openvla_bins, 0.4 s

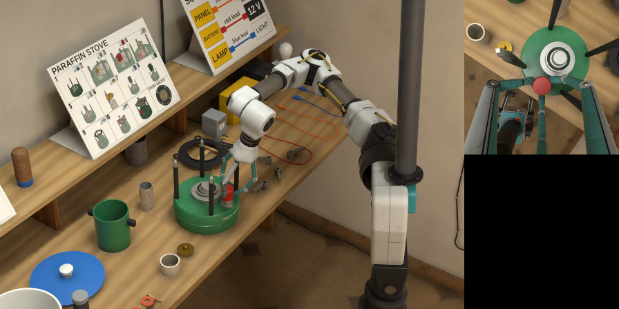R -14 111 2210, -30 74 60, 48 -43 76, 34, tips 0 -23 198, 21 12 199, -20 12 199. Base. Camera 1534, 2 -80 -59

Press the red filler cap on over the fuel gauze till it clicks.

129 133 131 126 126 130 63 128 140 122 114 120 116 142 120 117 128 128 128
